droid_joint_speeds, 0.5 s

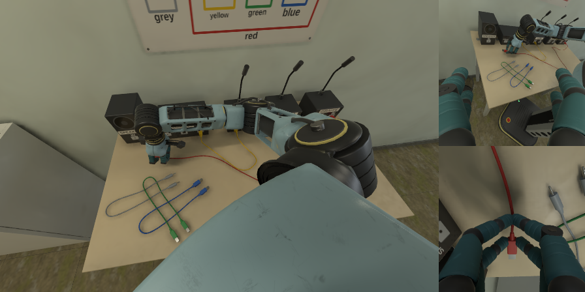R joints 49 34 -61 104 52 -92 -74, 475 -116 45, 15 4 -99, -66 75 -7, 0, tips 19 -4 130, 19 6 131, -19 12 131, -19 -12 131. L joints 88 119 -71 126 -26 73 -132, 325 296 361, 31 -81 -49, -81 -49 31, 112, tips 19 66 131, 19 -66 131, -19 -66 131, -19 66 131. Torso joints 650. Base. Head -45 56. Camera 102 -49 578, 39 -40 -83, -71 -71 0

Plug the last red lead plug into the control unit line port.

[-0.29, 0.53, 0.18, 0.49, 0.04, 0.11, 0.44, 1.00, 0.000, 0.000, 0.000, 0.000, 0.000, 0.000, 0.000, 0.000, 0.000, 0.000, 0.000, 0.000, 0.00, -0.01, 0.00, -0.01, 0.00, 0.00, 0.00, 0.00, 0.000, 0.000, 0.000, 0.000, 0.000, 0.000, 0.000, 0.000, 0.000, 0.000, 0.000, 0.000, 0.000, 0.000, 0.000, 0.000, 0.00, 0.00]
